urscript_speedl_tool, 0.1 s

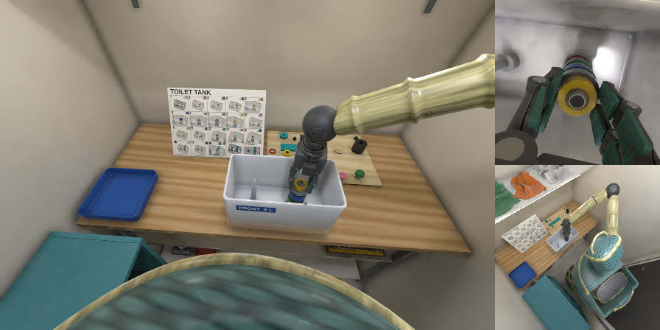R 173 530 388, 0 100 0, 96 0 -27, 45. Base. Camera 702, 0 75 66, 100 0 0

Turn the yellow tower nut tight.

speedl(in_tool([0.000, 0.000, 0.000, 0.00, 0.00, 0.00]), a=5)
rq_move(132)
set_base([0.000, 0.000, 0.00])
